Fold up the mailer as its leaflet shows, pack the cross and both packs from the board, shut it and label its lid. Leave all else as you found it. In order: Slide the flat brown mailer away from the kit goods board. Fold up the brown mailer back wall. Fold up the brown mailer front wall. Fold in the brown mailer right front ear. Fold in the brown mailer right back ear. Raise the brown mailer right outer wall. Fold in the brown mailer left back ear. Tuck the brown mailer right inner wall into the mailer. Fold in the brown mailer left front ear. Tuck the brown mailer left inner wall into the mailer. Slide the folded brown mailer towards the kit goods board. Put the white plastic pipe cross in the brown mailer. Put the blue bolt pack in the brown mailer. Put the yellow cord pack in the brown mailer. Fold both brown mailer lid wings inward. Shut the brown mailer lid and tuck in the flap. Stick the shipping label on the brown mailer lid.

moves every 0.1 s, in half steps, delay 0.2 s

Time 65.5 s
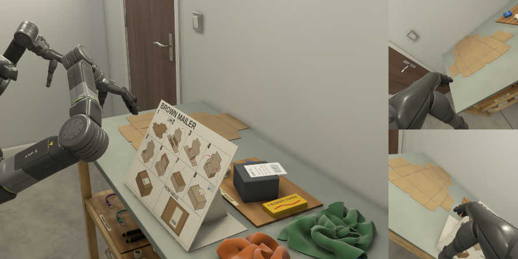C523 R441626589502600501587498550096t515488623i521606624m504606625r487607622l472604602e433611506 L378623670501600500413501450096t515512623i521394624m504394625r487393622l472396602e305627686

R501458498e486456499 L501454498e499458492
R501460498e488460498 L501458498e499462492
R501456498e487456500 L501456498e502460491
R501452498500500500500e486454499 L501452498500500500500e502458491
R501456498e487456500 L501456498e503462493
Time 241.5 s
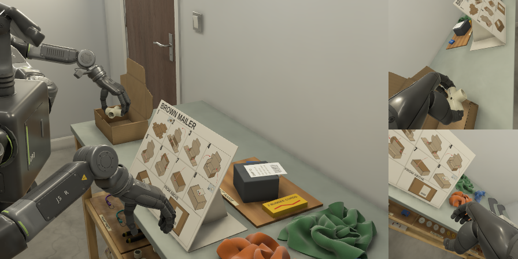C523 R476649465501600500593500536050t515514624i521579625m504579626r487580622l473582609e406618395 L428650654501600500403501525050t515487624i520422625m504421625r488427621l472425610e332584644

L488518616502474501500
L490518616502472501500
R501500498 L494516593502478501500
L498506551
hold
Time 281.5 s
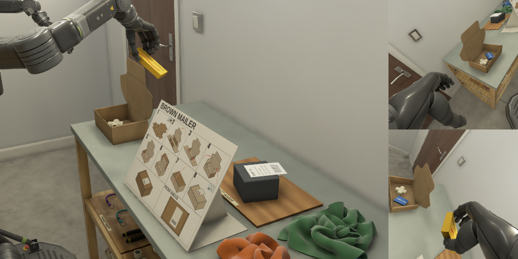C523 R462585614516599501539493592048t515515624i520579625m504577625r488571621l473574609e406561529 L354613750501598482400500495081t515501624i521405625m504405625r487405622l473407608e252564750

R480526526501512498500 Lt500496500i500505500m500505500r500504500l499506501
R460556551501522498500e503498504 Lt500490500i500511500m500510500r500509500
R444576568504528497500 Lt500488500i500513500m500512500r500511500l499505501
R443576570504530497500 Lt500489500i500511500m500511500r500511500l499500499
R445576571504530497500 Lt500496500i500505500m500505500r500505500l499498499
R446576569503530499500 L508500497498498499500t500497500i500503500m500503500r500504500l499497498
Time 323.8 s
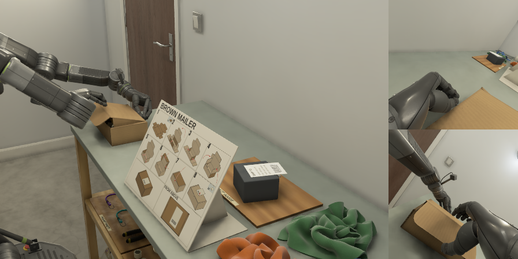C523 R405654670549583528572444542073t515503625i521591626m504591625r488592621l474590609e411622583 L451668688510561422401500487000t514459624i521450626m504450625r487449622l472447609e347622717

hold
hold
Li500499500
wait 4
Lt500497499
hold
Li501499500
hold
Lt500498498
Li500498500
hold
Lt500497499i500499500
hold
R500498500
R504496502
R509496505503500499500 L496498498500502500500i500498500
R516496508e507490504
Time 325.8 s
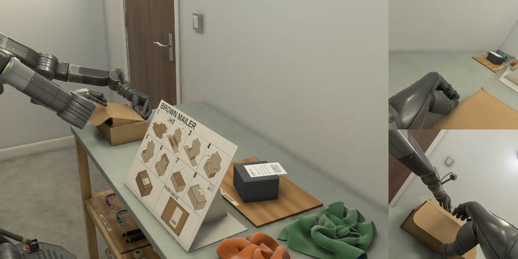C523 R405654670548583528572444542074t515502624i521591626m504591625r488592621l474590609e411622583 L451668688510561422401500488000t514460623i522451625m504451625r487449622l472447609e347622717

R521496511505500496500e507488504 L496498498
R527496514504500493500 L496498498500502500500
R528496515504500493500t500503500
R531496514504502493500 Lt500498499
R531496514504500493500t500505501 Li501498500
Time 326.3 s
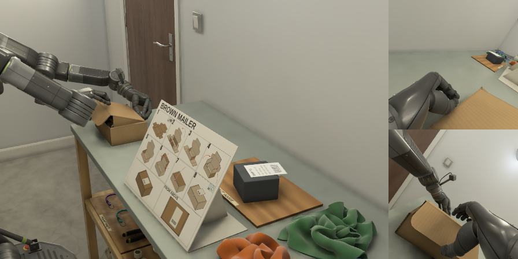C523 R409654672550582529571442541077t515499624i521591626m504591625r488592621l474590609e412620583 L451668688509561422401500488000t514459623i522451625m504451625r487449622l472447609e347622717

R531496514502500496500t500506501
R533498515499500502500e510484503
R533498515496500507500t500507501
R532498517494500511500t500508501
R530500516492500516500
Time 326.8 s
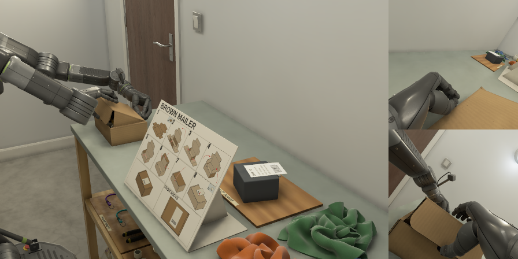C523 R417654676552580530569440540078t515499624i521591626m504591625r488592621l474590609e413618583 L451668688508561421401500489000t513459623i522451625m504451625r487449622l472447609e347622717

R527500514492500516500t500508501
R516498508494500511500
Rt500507500
hold
hold
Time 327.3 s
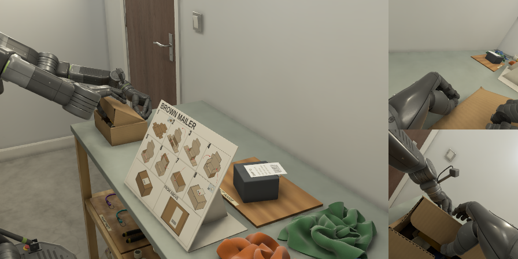C523 R423654679544586526575449543075t515501625i521591626m504591625r488592621l473590609e415615584 L451668688508561421401500489000t513459623i522451625m504450625r487449622l472447609e347622717

hold
R504502502493500514500
R509508505484500526500t500504500e511478508
R512510506480498535500e515470510
R510510507480498535500t500503500
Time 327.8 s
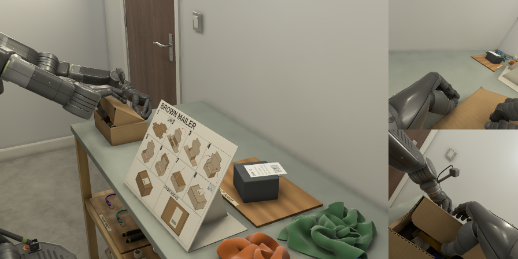C523 R423654679543587525575450543073t515503624i521591626m504591625r488592621l473590609e415614584 L451668688508561421401500489000t513459623i522451625m504450625r487449622l472447609e347622717

R504508505487498525500t500502500 Li500498500
R499506502494500512500
R495506497497500505500t500502501
R495506497496500507500i500499500
R493508496495500509500
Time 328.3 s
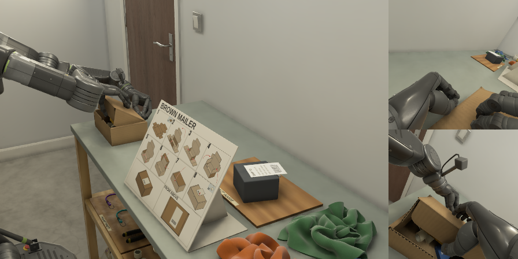C523 R425657680521597512584476549074t515503624i521593625m504592625r488592621l473590609e418609586 L451668688508561421401500489000t513459623i522451625m504450625r487449622l472447609e347622717

R493508496493500510500i500498500
R491508495493500510500r500496500l499499500
R491508495494500508500t500508500i500495500m500497500r500495500
R491508495496500507500i500495501
Rt500507500m500495500
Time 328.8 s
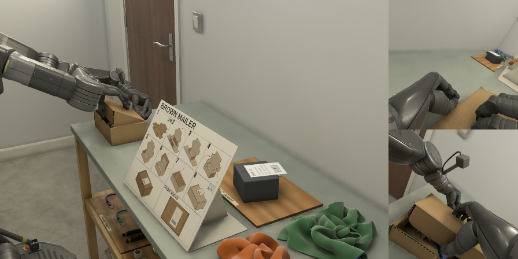C523 R424658679516598510585481549078t515501625i521594625m504594625r488592621l473591609e418609586 L451668688508561421401500489000t513459623i522451625m504450625r487449622l472447609e347622717

Rr500499500
Rm500496501
Rm500495501
R495508497496500507500
R494512499492498511500
R494514499490498515500
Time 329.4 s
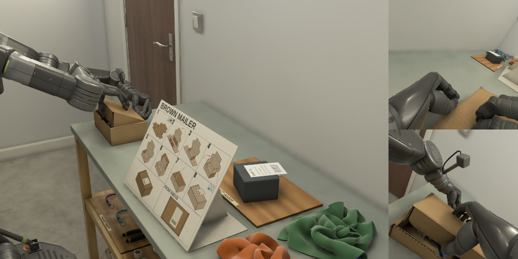C523 R423658679514599509585483549077t515503624i521594625m504595625r488589621l473586610e418609586 L451668688508561421401500489000t513459623i522451625m504450625r487449622l472447609e347622717

R492516498491498513500m500496500r500499500
R493516496494500512500
Rt500506501r500499500
hold
hold
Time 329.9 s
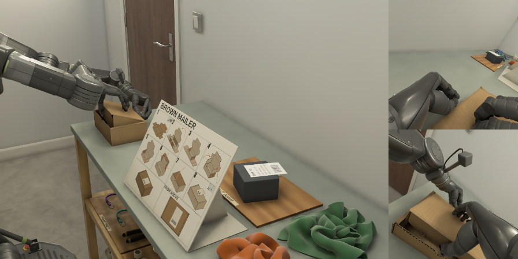C523 R423658679509599506586489550078t515502624i521594625m503595624r488588621l473586610e418608587 L451668688508561422401500489000t513459623i522451625m504450625r487449622l472447609e347622716

Rt500511500i500493500m501494501r500498500
Rt500516500i500491500m501493501
Ri500492501l499504499
R496514491t500508502i500496502m501497502r500502501l499507498 L500498500
R496512487494500511500t500496502i500501502m501503502r500510501l500508497 L502498501
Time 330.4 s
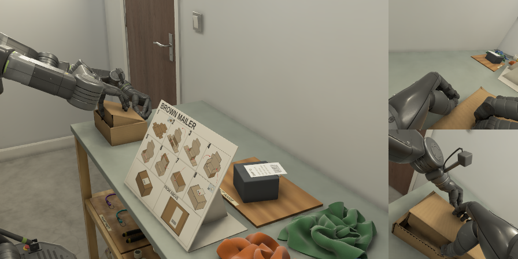C523 R423658679509599506586490550078t515502624i521593625m503595624r488588621l473586610e418608587 L451668688508561422401500489000t513459623i522451625m504450625r487449622l472447609e347622716

R494512486490500515500t500489500i500508500m500507501r500510500l500511495 L503498504501498498500
R493512487488500519500t499489498i500505500m500506501r500512499 L504498505
R494512490489500517500t499493498i500506499m499505500l499507497 L504498505
R493510492494500512500i500504499r500505500l499506497
R492510494495500509500t500499500l499506497 L502496501
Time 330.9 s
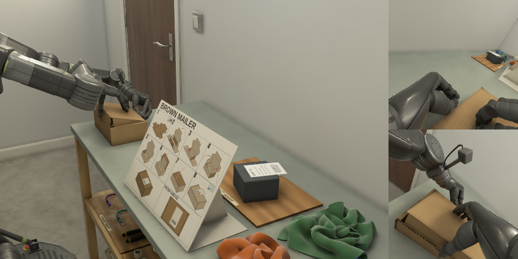C523 R422659678505600503586494551092t516494625i521600626m504602625r488598622l474594607e418608587 L451668689509562422401500489000t513460623i522451625m504450625r487449622l472447609e348621716

Ri500501500l499504498
R496510495495500506500t500502501i500499501m499499501
R496512495m499498501e503496504
R497512496496500507500m499497501 L498498499
R497512496m499496501
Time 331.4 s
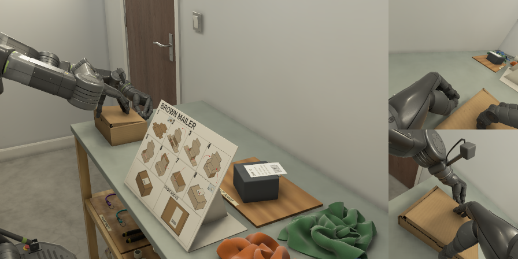C523 R421660677499600500586501551096t515490624i521604625m504607624r488604622l472602604e418608587 L452668689509562422401500488000t513460623i522451625m504450625r487449622l472447609e349621716

hold
Rm499495502
hold
Rm499495502
Rm500494501
R499488488497504505500t500507500i500492500m500493500r500495500l500496502 L499480506
R505452478497508505500t500512500i500487500m500488500r500489500l500491504 L497446519503502499500e490478536
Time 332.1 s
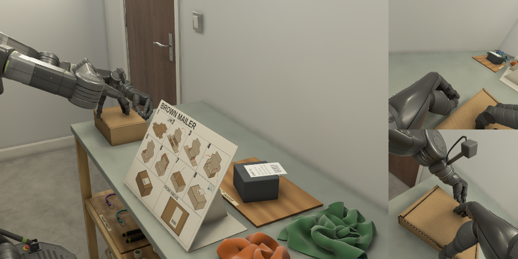C523 R421660677497600499586503551096t515491624i521603625m504606625r488604622l472602603e419607587 L452668689509562422401500488000t513460623i522451625m504450625r487449622l472447609e348621716

R514418464501514507500t500512500i500487500m500488500r500488500 L491424529508504497500
R521404450503520506500t500511500i500488500m500488500r500488500l500494503 L482422535513508496500
R529412436505526507500t500513500i500486500m500488500r500488500l500498501 L468440535519510494500
R537418425505532507500t500513500i500488500m500488500r500488500l500494502 L459450535524512492500
R542424416507534508500t500505500i500495500m500489500r500490500l500489501e507462427 L451464533529516492500
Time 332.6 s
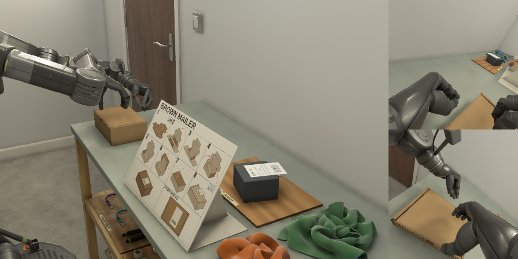C523 R423651672494600500589506546074t515503624i521590625m504593625r488593622l472594607e421602582 L451659693509564424401502490000t513460623i522451625m504450625r487449622l472447609e345617724

R538430409506536510500t500503500i500498500m500495500r500495500l500492501 L447474533530518491500
R536434406506534510500t500499500m500501500r500497500l500494500 L442480533532518490500
R534438405506534510500t500508500i500495500m500500499l500496500 L438482533532518490500
R534440400507534508500t500501500i500499500m500498500l500498500 L435482534534520491500i500499500e450474548
R532442399507534508500t500504500i500498500m500498500l500497500 L438482533534520491500
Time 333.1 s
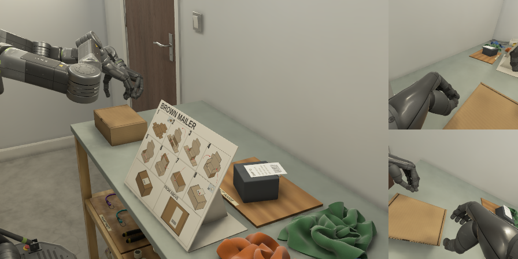C523 R433631652488599508598511519049t515514624i521578625m504579625r488578622l473583609e422594565 L440650703505580440401510504000t513460623i522451625m504450625r487449622l472447609e335613737

R529446396507532508500t500499500i500502500m500498500 L440482534535518489500
R528452395507532508500m500499500 L439484531534518491500t501497499
R526454389507532508500e459466409 L449486528527516491500
R523456390505532507500e456464416 L470490514515510497500
R524456389505532507500
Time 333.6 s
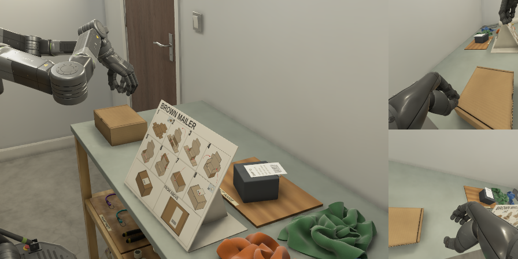C523 R441618628485597519598517492044t515518624i521576625m504577625r488578622l473579609e417588545 L425647712506594465404514522000t513460623i522452625m504451625r487449622l472447609e323607747

R524456389507532508500 Li500498500
R524458389507532508500
R521456391507532508500
R521456389505532507500
R521456389507532508500 Li501498500
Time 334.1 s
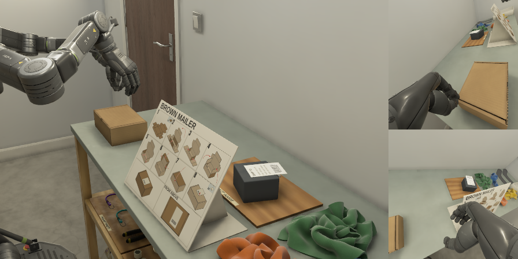C523 R447609602485595529592525468045t515517624i521577625m504577625r488578622l473579609e405580525 L422646714505596471405514527000t514460623i521452625m504451625r487449622l472447609e320606749

R521456389507532508500
R521456389507532508500
R517464412503526506500
R510478451
hold
